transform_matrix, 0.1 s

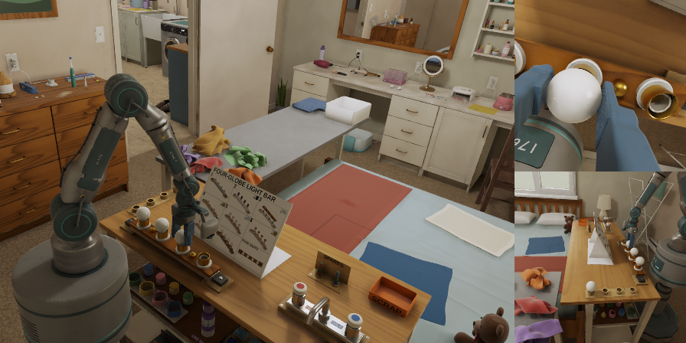R 371 -141 900, 1 0 -100, -2 -100 0, 53. Base. Camera -485 -1060 1863, 72 52 -46, 62 -78 7
matrix: 1.000 -0.021 0.014 0.371 -0.021 -1.000 0.002 -0.141 0.014 -0.003 -1.000 0.900; gripper: 0.053
base: 0.000 0.000 0.000

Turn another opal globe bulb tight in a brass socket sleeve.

matrix: 0.983 -0.185 0.004 0.367 -0.185 -0.983 0.001 -0.141 0.004 -0.002 -1.000 0.901; gripper: 0.049
